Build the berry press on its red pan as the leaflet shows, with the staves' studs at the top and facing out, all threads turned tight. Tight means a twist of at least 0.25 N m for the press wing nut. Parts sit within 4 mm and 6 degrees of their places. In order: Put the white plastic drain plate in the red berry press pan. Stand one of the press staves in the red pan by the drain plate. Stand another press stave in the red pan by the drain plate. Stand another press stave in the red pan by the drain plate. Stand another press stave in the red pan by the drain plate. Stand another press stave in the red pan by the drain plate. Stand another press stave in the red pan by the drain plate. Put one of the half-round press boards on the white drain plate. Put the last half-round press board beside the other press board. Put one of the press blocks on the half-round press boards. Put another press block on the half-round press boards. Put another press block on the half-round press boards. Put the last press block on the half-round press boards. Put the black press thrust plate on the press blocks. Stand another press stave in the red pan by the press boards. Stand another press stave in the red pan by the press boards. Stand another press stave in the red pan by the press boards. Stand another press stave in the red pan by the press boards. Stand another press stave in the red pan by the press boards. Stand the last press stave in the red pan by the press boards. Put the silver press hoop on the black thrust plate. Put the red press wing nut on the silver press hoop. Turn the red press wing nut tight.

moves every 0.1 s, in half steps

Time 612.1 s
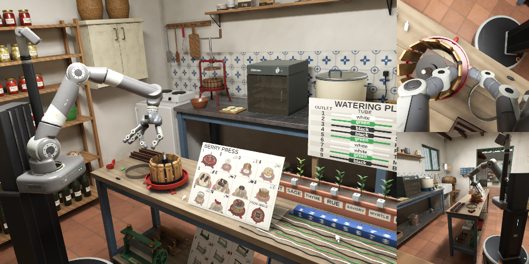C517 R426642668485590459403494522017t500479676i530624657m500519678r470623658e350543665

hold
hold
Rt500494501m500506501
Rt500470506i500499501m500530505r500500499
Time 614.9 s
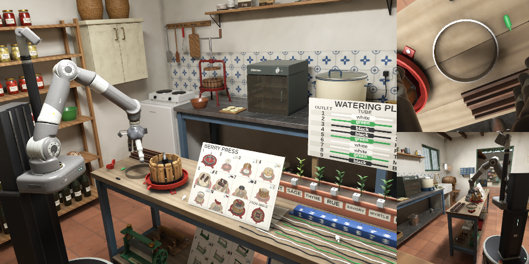C517 R402671705498600499468500595152t500391665i530607667m500606667r470607668e335539669

R491572509502508495500
R497550503
R499524497
R499506497
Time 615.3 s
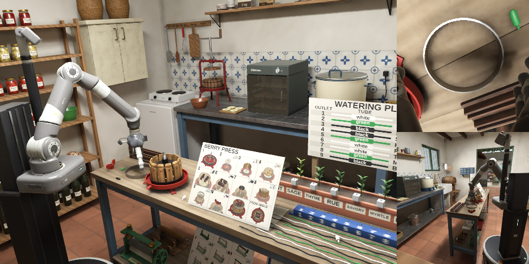C517 R401680706500600500470500595152t500391665i530607667m500606667r470607668e337543675

hold
R500500500
R500504500
R500518500
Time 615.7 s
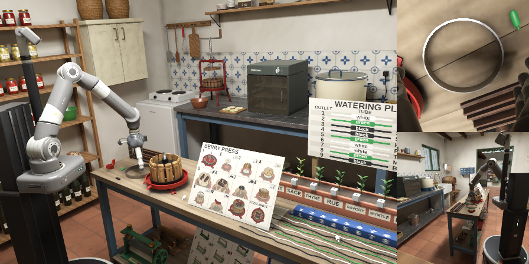C517 R401681706500600500470500595152t500391665i530607667m500606667r470607668e337543675

R499534502
R500542500500502500500
R500540500
R498536499
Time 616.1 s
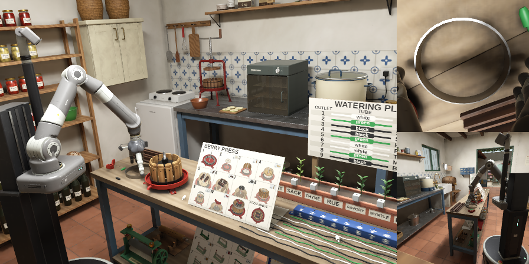C517 R401689706500600500471500596152t500391665i530607667m500606667r470607668e340547679

R500528500
R500516500
hold
hold
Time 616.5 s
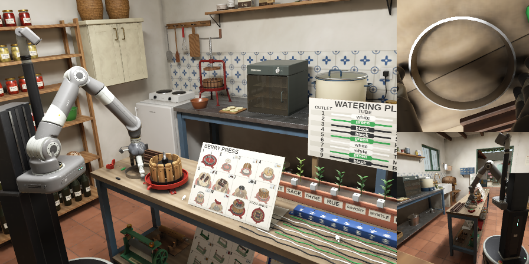C517 R401693706500600500471500596152t500391665i530607667m500606667r470607668e342549680

hold
Rt500501501m500501500r500499501
Rt500505504i500495504m500497503r500494504
hold
Rt500507505i500495504m500495504r500494504
Rt500507505i500494504m500494504r500495503
